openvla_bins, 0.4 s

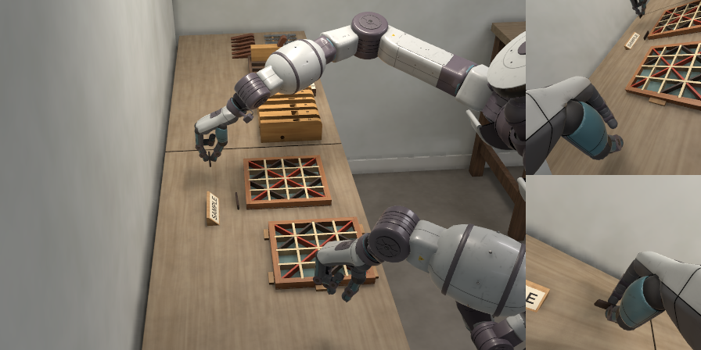R -163 -59 1949, -7 84 54, -100 -10 2, 0, tips 21 47 153, 25 70 154, 9 55 84. L 165 252 1375, 2 83 55, 85 28 -45, 5, tips 22 -40 153, 24 -76 155, 9 -55 93. Base. Camera 1109, -2 -83 -55

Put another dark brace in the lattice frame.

165 163 74 126 102 112 0 128 128 128 128 128 128 128 128 128 128 128 128 128 128 128 10 128 128 128 128 128 128 128 128 128 128 128 128
